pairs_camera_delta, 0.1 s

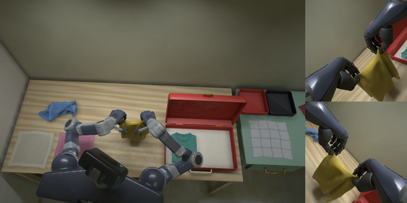R -51 121 1470, -13 36 92, -30 -90 32, 2, tips 17 43 122, 22 60 125, 4 59 125, -13 55 121, -28 56 109. L -179 116 1468, 9 37 93, -37 88 -31, 0, tips 16 -44 122, 22 -60 126, 3 -59 125, -12 -54 122, -28 -55 110. Base. Camera 2450, 3 -46 -89

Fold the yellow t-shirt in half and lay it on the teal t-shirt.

R: position x=-2 y=-1 z=+0 grip=-2 thumb thumb_x=+2 thumb_y=+24 thumb_z=-12 index index_x=-2 index_y=-18 index_z=-7 middle middle_x=+0 middle_y=-8 middle_z=-3 ring ring_x=+0 ring_y=-1 ring_z=+0 little little_x=+0 little_y=+0 little_z=+0 | L: position x=-2 y=+0 z=+0 grip=-1 thumb thumb_x=+2 thumb_y=-24 thumb_z=-12 index index_x=-2 index_y=+19 index_z=-8 middle middle_x=+1 middle_y=+7 middle_z=-3 ring ring_x=+0 ring_y=+1 ring_z=+0 little little_x=+0 little_y=+0 little_z=+0 | base forward=-1 left=-7 turn_left=+0.0
